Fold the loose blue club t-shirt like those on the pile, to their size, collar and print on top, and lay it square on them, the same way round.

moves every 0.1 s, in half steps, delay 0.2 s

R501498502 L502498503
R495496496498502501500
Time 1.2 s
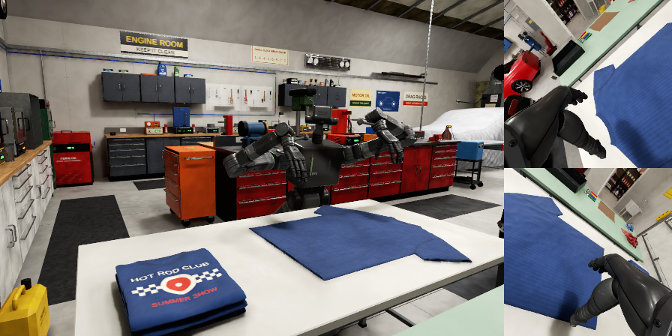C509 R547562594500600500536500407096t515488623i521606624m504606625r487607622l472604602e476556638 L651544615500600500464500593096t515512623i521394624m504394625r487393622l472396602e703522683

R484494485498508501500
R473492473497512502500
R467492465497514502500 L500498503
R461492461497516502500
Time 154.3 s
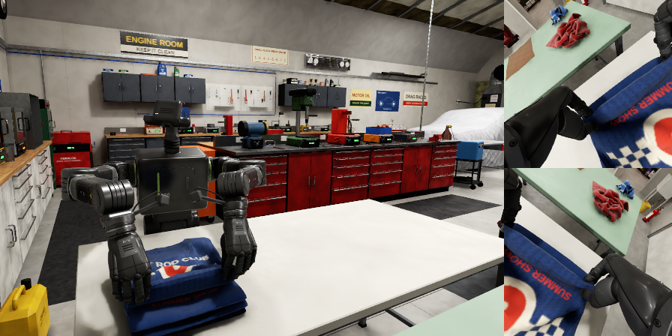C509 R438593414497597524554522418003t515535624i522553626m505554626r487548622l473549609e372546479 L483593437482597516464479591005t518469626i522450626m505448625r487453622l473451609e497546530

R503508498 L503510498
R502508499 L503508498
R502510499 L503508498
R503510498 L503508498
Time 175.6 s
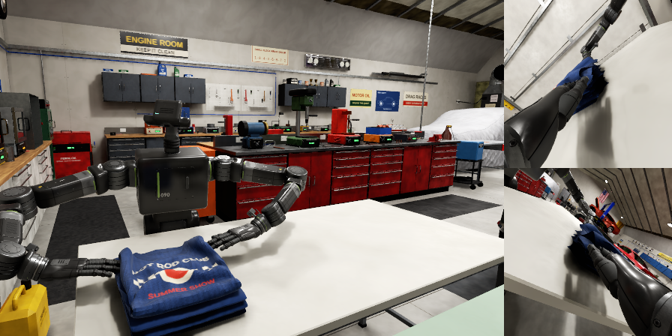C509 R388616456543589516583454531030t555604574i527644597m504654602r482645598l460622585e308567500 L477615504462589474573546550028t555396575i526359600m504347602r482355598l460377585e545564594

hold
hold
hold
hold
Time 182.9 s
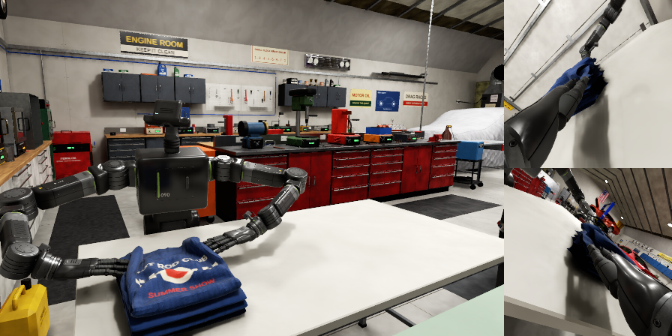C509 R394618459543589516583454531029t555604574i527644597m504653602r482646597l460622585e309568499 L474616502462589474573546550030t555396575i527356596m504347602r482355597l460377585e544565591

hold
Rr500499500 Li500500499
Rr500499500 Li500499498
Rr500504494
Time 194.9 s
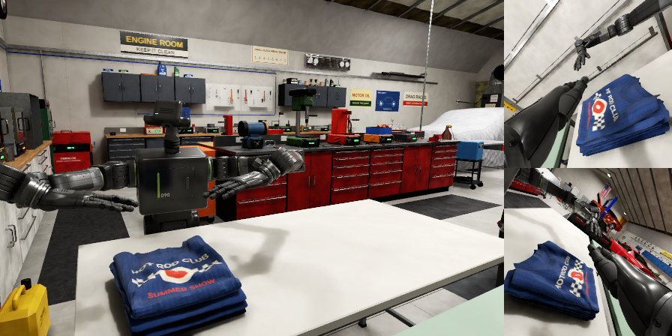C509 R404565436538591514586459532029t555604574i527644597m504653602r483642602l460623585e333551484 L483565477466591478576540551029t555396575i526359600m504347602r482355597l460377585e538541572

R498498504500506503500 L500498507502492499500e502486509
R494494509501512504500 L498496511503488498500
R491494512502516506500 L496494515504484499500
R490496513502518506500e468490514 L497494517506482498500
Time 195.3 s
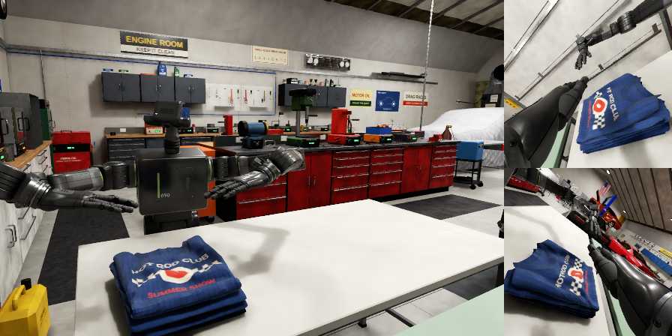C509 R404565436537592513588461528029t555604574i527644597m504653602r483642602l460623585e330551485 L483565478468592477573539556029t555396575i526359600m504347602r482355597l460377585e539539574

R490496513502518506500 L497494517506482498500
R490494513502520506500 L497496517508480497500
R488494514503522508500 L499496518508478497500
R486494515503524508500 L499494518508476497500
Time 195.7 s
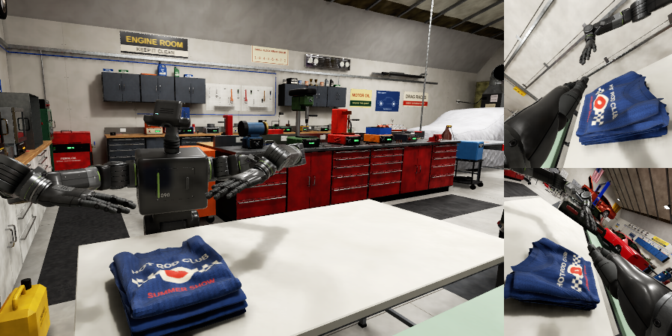C509 R401565438535593510592464517029t555604574i527644597m504653602r483642602l460623585e324550487 L483564481472593477567536565029t555396575i526359600m504347602r482355597l460377585e540536578

R486494515503524510500 L498494521509476498500
R486492515503526510500 L498494521509474498500e492458523
R486492515504526509500 L498494521510474497500e487448522
R485492516503528508500 L497492522509472496500e483446520
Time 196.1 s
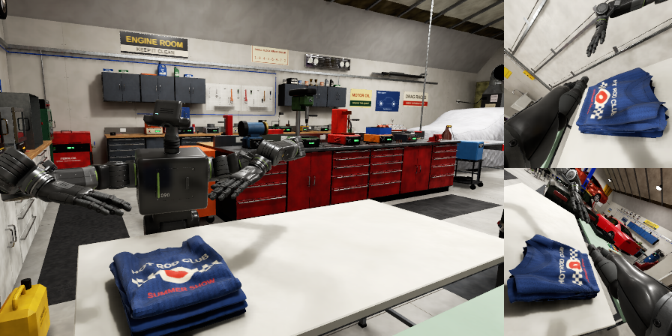C509 R399564441530595507595470500029t555604574i527644597m504653602r483642602l460623585e317549492 L483564484477595479555531578029t555396575i526359600m504347602r482355597l460377585e539529583

R485494516503528510500 L497494522509472496500
R486494515503528510500 L497494522510472497500
R486492515503528510500 L497494522512472496500e484466509
R485492516503528510500 L497494522512470496500e486474505
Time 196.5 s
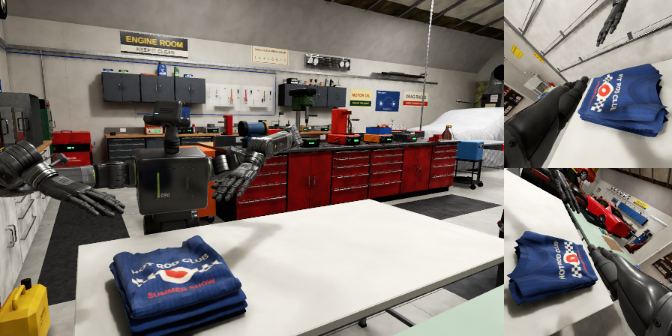C509 R395563443524597503595477480029t555604574i527644597m504653602r483642602l460623585e311548496 L482563489483597482539524589029t555396575i526359600m504347602r482355597l460377585e536519588

R485492516503530510500 L499494523510470497500e492484506
R485494516503530510500 L499492523510470497500e492486503
R487494517503528510500 L498494524510472497500e493490498
R487494517503528510500 L497494522510472497500e489486496
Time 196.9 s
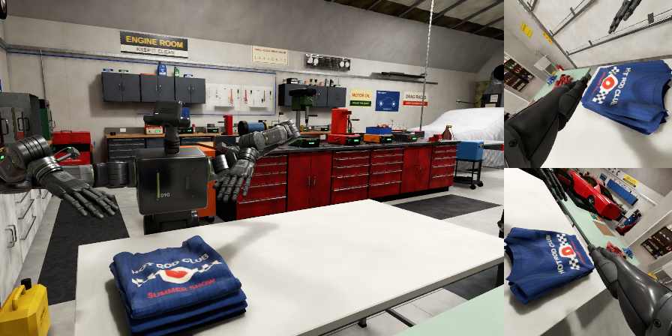C509 R391562446517599501589485458029t555604574i527644597m504653602r483642602l460623585e306545501 L482562493489599487517514597029t555396575i526359600m504347602r482355597l460377585e533513590

R486492515503528510500 L498496521510472497500e488484494
R486494515506526511500 L497494520509472496500e490488490
R486492515504526509500 L497492520509474496500e490488490
R488494514503526510500 L500496520510476497500
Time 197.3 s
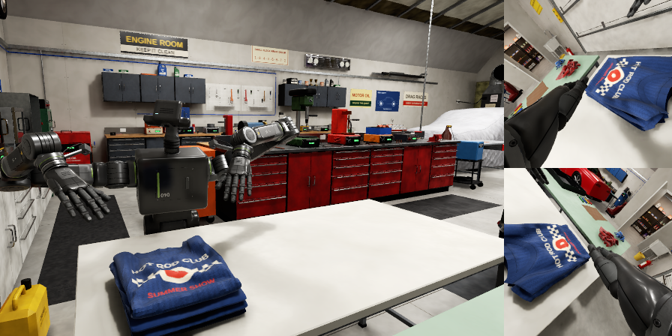C509 R388561449509600501580493441029t555604574i527644597m504653602r483642602l460623585e304544503 L481561498494600493497507600029t555396575i526359600m504347602r482355597l460377585e532510589

R488494514502524509500 L499496518510476497500
R490494513502522509500 L499494518508478497500
R490494513503520508500 L499496518508478497500e492492489
R491494512503518508500 L499496516508480497500e495498486
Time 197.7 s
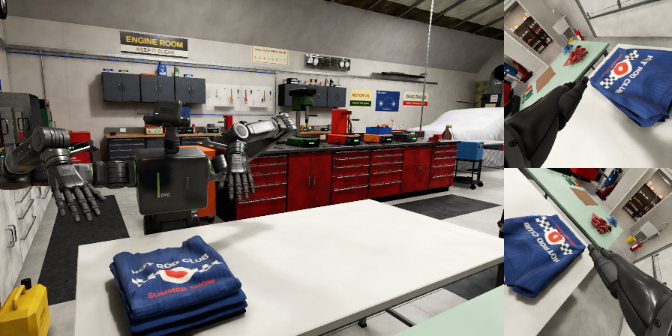C509 R385561451503600502569499427029t555604574i527644597m504653602r483642602l460623585e304543504 L481560501496600498480501598029t555396575i526359600m504347602r482355597l460377585e529506588

R493494510503518508500 L501496514506482498500
R492496509502516506500 L500496513506484498500
R493496510502514506500 L500496513506486498500
R494496509501510504500 L500496510504490499500
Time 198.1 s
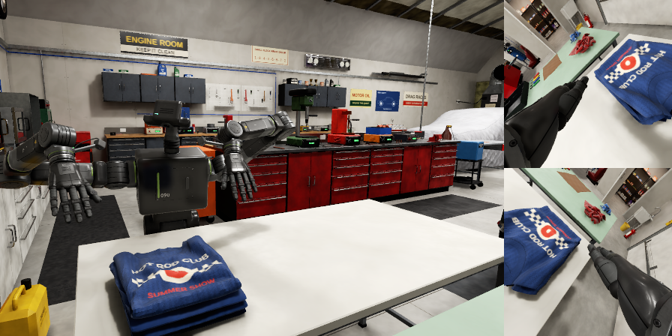C509 R383560453499600503560503420029t555604574i527644597m504653602r483642602l460623585e304542504 L481560504498600502468497595029t555396575i526359600m504347602r482355597l460377585e528506586

hold
hold
hold
hold
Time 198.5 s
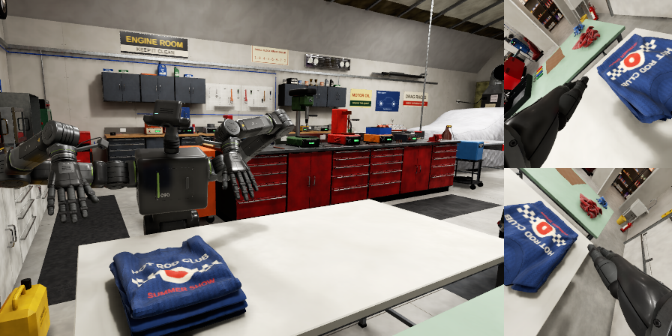C509 R382560454497600504555505416029t555604574i527644597m504653602r483642602l460623585e304541503 L481560505498600505463495593029t555396575i526359600m504347602r482355597l460377585e526504585

L500498503
hold
R501496504
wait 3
Lt503502501i500499499
Lt519519511i499507507m500506506r500502502
Lt521547530i497520517m500521516r502511511l502503504
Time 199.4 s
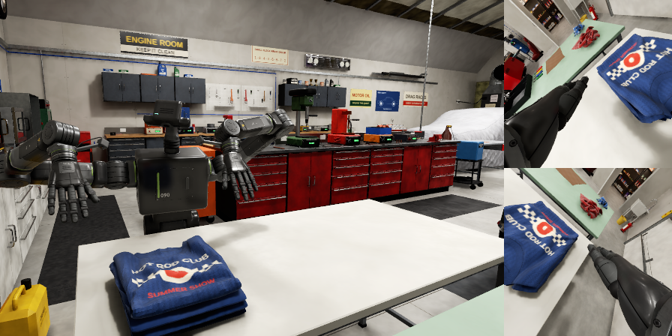C509 R382560454497600504555505417029t555604574i527644597m504653602r483642602l460623585e304541503 L481560505498600505463495593029t556397575i526359600m504347602r482355597l460377585e526504585

Lt500576544i496531522m500536521r503522517l506509510
Lt457591540i496524515m500534515r504527519l508511511
Lt445572522i498518509m500524508r503519511l509512511
Li499508503m500514502r502516507
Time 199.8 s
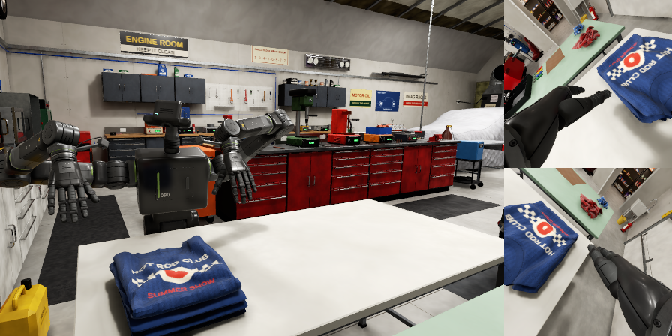C509 R382560454497600504555505417029t555604574i527644597m504653602r483642602l460623585e304541503 L481560505498600505463495593070t563468619i522386621m504380623r485375614l465385594e526504585

Lt481520497r501511504l503505504
Lt492508497l502504503
Rt503498501i500498502m500500501r500501498 Lt493504499
Rt519481512i498490511m500494507 Lr500501500
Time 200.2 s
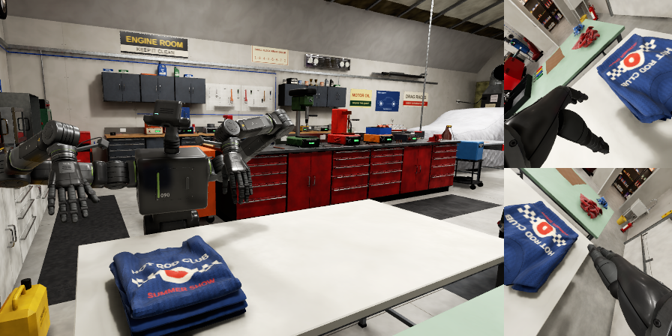C509 R382560454497600504555505417029t555604574i527644597m504653602r483642602l460623585e304541503 L481560505498600505463495593096t521511623i521398625m504394625r487392622l471394601e526504585

Rt522452530i496482517m500481516r501496504l502498504
Rt500424544i495468523m500466519r503481513l505493509
Rt457409540i496475516m500464515r504474516l509486514
Rt445428522i498481510m500475509r503476512l510485513
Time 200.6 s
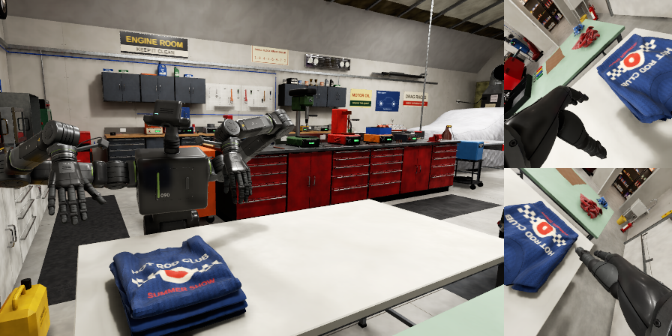C509 R382560454497600504555505417053t576562602i523626614m504634617r484635609l462621588e304541503 L481560505498600505463495593096t516513623i521399626m504394625r487393622l472396602e526504585

Rt458459505m500486503
Rt481480497i500497501r501492502l503494504
Rt489492498
Rm500499500l501499501
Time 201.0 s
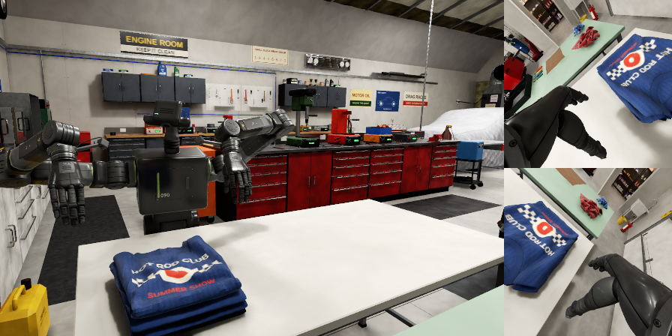C509 R382560454497600504555505417096t522492624i521606624m504607625r487610621l471605601e304541503 L481560505498600505463495593096t515512623i521399626m504394625r487393622l472396602e526504585

hold
hold
hold
hold
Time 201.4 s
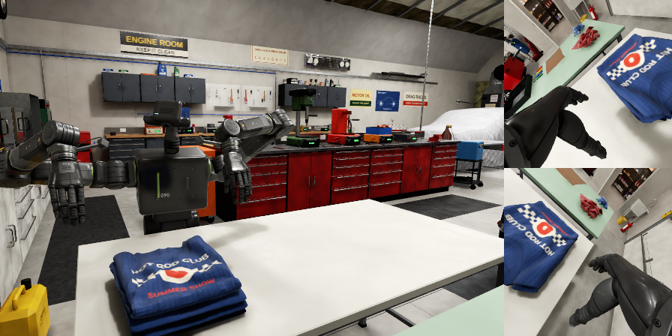C509 R382560454497600504555505417096t515488623i521606624m504607625r488608621l472605602e304541503 L481560505498600505463495593096t515512623i521399626m504394625r487393622l472396602e526504585

hold
hold
hold
hold
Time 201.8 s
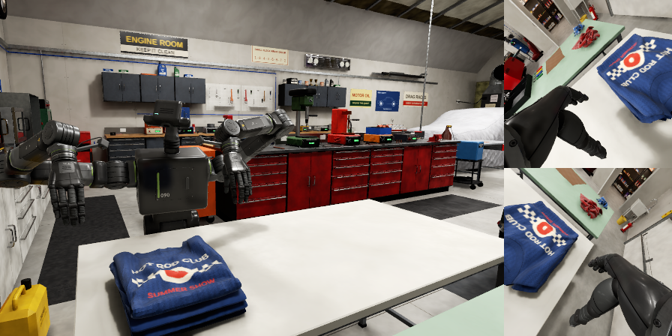C509 R382560454497600504555505417096t515488623i521606624m504607625r488608621l472604602e304541503 L481560505498600505463495593096t515512623i521399626m504394625r487393622l472396602e526504585

hold
hold
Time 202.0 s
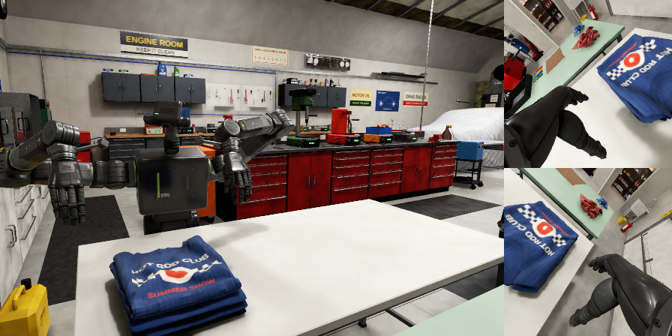C509 R382560454497600504555505417096t515488623i521606624m504607625r488608621l472604602e304541503 L481560505498600505463495593096t515512623i521399626m504394625r487393622l472396602e526504585

hold
hold
hold
hold
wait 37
done
